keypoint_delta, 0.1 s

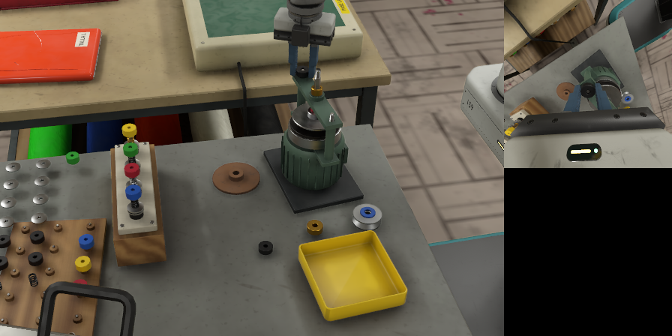R 99 803 1275, 1 100 0, 96 -1 -26, 26. Base. Camera 1020, 0 64 77, 100 0 0

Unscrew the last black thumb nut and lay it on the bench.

R501499500523500482473501517
